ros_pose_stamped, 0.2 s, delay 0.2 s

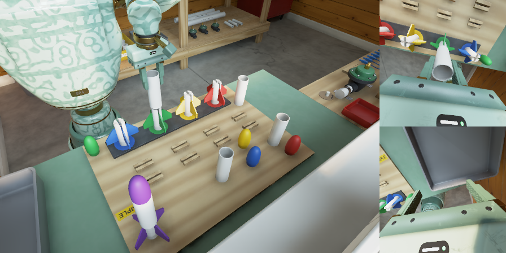R 478 -254 249, 0 0 -100, 0 -100 0, 110. L 340 219 218, 0 0 -100, 15 -99 0, 39. Base. Camera 910 68 620, -63 30 -71, 43 90 1
right_pose: {position: {x: 0.4778, y: -0.2541, z: 0.2492}, orientation: {x: 1.000, y: 0.001, z: -0.001, w: 0.001}}
right_gripper: {position: 0.1100}
left_pose: {position: {x: 0.3400, y: 0.2185, z: 0.2182}, orientation: {x: -0.997, y: -0.077, z: -0.001, w: 0.002}}
left_gripper: {position: 0.0393}
base: {forward: 0.0000, left: 0.0000, turn_left: 0.000}

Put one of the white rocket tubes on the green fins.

right_pose: {position: {x: 0.4778, y: -0.2541, z: 0.2491}, orientation: {x: 1.000, y: 0.000, z: -0.001, w: 0.001}}
left_pose: {position: {x: 0.3382, y: 0.2183, z: 0.2021}, orientation: {x: -0.997, y: -0.077, z: -0.001, w: 0.001}}
left_gripper: {position: 0.0292}
base: {forward: 0.0001, left: 0.0000, turn_left: 0.000}
